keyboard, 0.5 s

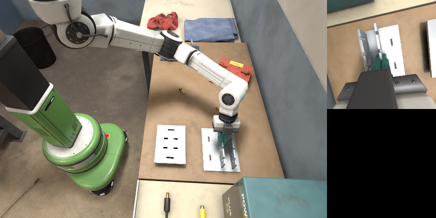R 224 757 340, -2 92 -39, -100 0 6, 6. Base. Camera 823, -2 83 56, 100 3 0

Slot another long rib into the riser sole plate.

> f1 x6
